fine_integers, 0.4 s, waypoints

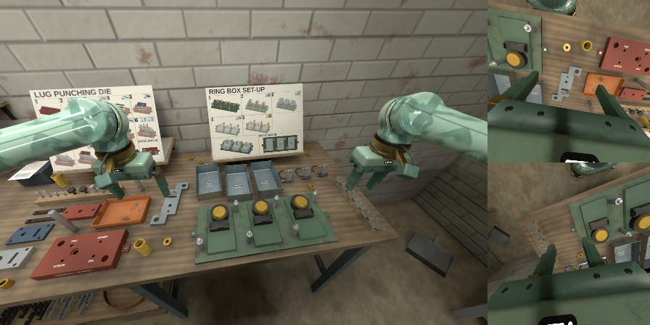R 432 -347 217, 0 0 -100, 0 100 0, 50. L 435 252 216, -1 0 -100, -1 100 0, 110. Base. Camera 138 -5 571, 75 -4 -65, -5 -100 0
43218,-34742,21677,-40,-31408,-23,5004,43545,25181,21591,135,-31351,6,11000,0,0,0

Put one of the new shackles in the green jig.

43175,-34682,21717,-39,-31417,-14,5004,43512,25246,21592,135,-31355,16,11000,3773,-4674,495
